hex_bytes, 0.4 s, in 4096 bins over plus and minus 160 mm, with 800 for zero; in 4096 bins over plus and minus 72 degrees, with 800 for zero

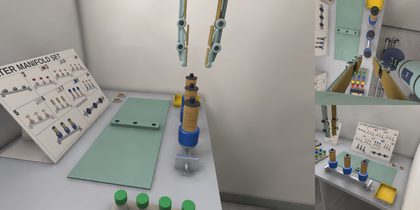R 96 78 446, 0 100 0, 99 0 -14, 45. Camera 389, 1 43 90, 100 -2 0

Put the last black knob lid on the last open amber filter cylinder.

8027FE7E1800800800BE8
